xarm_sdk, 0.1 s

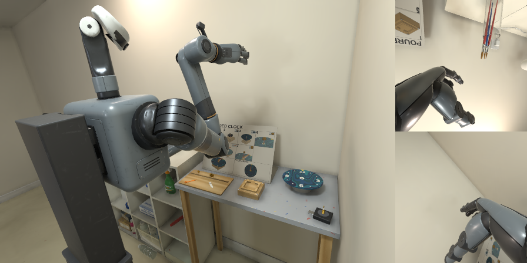R 518 -164 641, 87 47 -16, 47 -88 -4, 96, tips 17 -13 122, 29 106 123, 6 107 125, -18 107 121. L 548 215 400, 22 76 61, -90 -9 42, 51, tips 17 0 123, 28 -92 125, 6 -44 75, -13 -40 67. Base. Camera -246 -547 592, 75 59 -30, 59 -80 -11
right.set_servo_cartesian([518.3, -164.0, 640.5, -167.6, -80.3, 15.9])
right.set_gripper_position(850)
right.move_thumb(16.8, -12.7, 121.9)
right.move_index(29.1, 106.0, 123.5)
right.move_middle(5.6, 107.0, 124.6)
right.move_ring(-18.0, 106.8, 121.1)
left.set_servo_cartesian([548.1, 215.4, 399.6, 34.6, 41.7, 120.2])
left.set_gripper_position(451)
left.move_thumb(17.0, -0.5, 123.3)
left.move_index(27.7, -92.2, 124.9)
left.move_middle(5.6, -43.7, 74.7)
left.move_ring(-13.1, -40.2, 67.0)
base.move(0.0, 0.0, 0.0)

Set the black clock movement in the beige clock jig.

right.set_servo_cartesian([518.5, -165.3, 640.6, -167.5, -80.3, 15.8])
right.move_index(29.1, 105.9, 123.5)
left.set_servo_cartesian([548.5, 214.1, 399.0, 34.7, 41.6, 119.8])
left.set_gripper_position(453)
left.move_thumb(17.0, -0.2, 123.3)
left.move_index(28.2, -92.3, 124.9)
left.move_middle(5.6, -43.7, 74.9)
left.move_ring(-13.1, -40.2, 67.1)
base.move(6.1, -0.3, -6.5)
